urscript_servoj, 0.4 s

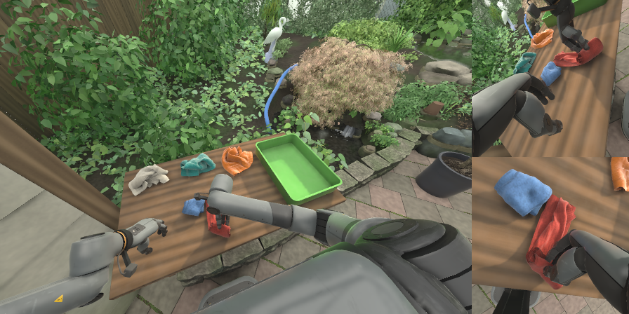R joints 18 28 -53 105 37 -93 81, 379 -43 55, -64 25 -73, 67 -27 -69, 3, tips 17 39 122, 25 58 124, 6 58 124, -13 55 121. L joints 44 88 -97 134 9 -29 61, 374 191 125, -6 6 -100, -76 64 9, 44, tips 17 -16 123, 26 -77 125, 6 -77 125, -15 -77 121. Torso joints 770. Base. Camera 125 -26 745, 64 -23 -73, -33 -94 0
servoj([0.3118, 0.4880, -0.9209, 1.8399, 0.6469, -1.6304, 1.4119]) # right
rq_move(247) # right
set_thumb([0.017, 0.039, 0.122]) # right
set_index([0.025, 0.058, 0.124]) # right
set_middle([0.006, 0.058, 0.124]) # right
set_ring([-0.013, 0.055, 0.121]) # right
servoj([0.7647, 1.5349, -1.7006, 2.3459, 0.1583, -0.4977, 1.0664]) # left
rq_move(137) # left
set_thumb([0.017, -0.016, 0.123]) # left
set_index([0.026, -0.077, 0.125]) # left
set_middle([0.006, -0.077, 0.125]) # left
set_ring([-0.015, -0.077, 0.121]) # left
set_torso([0.770])
set_base([0.000, 0.000, 0.0000])

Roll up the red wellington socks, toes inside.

servoj([0.4403, 0.4372, -0.8846, 1.6283, 0.8801, -1.6827, 1.1551]) # right
rq_move(255) # right
set_thumb([0.019, 0.053, 0.117]) # right
set_index([0.024, 0.048, 0.121]) # right
set_middle([0.006, 0.054, 0.123]) # right
set_ring([-0.013, 0.053, 0.121]) # right
rq_move(136) # left
set_index([0.026, -0.076, 0.125]) # left
set_base([0.000, 0.000, -0.0001])
